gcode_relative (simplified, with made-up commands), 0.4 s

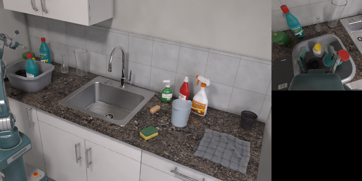R 512 314 1324, 84 -16 -52, -19 -98 0, 58. Base. Camera -826 -1419 2088, 77 41 -49, 49 -87 5

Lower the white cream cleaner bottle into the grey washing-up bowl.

G91 G1 X-3.2 Y0.7 Z3.8
